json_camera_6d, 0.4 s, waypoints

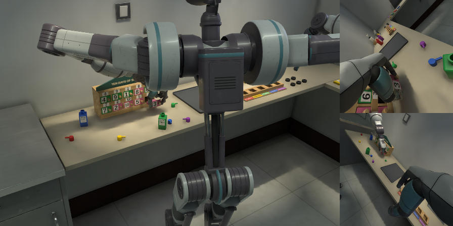R 589 -240 1613, -2 88 48, -85 -27 45, 44, tips 21 13 153, 21 102 155, 9 54 93. L -74 -54 1790, -14 76 64, -85 24 -48, 31, tips 22 -23 153, 22 -93 154, 9 -55 79. Camera 897, 2 -87 -49
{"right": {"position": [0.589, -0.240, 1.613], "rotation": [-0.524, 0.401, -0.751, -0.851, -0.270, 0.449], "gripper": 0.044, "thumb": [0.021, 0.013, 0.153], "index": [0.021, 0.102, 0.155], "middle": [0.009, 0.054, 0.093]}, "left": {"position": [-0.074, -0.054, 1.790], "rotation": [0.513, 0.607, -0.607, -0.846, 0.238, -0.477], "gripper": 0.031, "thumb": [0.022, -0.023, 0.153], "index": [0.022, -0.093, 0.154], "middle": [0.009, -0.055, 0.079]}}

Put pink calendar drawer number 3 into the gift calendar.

{"right": {"position": [0.588, -0.240, 1.611], "rotation": [-0.524, 0.402, -0.751, -0.851, -0.272, 0.449], "gripper": 0.045, "thumb": [0.021, 0.013, 0.153], "index": [0.021, 0.102, 0.155], "middle": [0.009, 0.054, 0.092]}, "left": {"position": [-0.076, -0.053, 1.794], "rotation": [0.516, 0.605, -0.606, -0.845, 0.244, -0.475], "gripper": 0.015, "thumb": [0.023, -0.051, 0.147], "index": [0.026, -0.065, 0.148], "middle": [0.009, -0.055, 0.079]}}
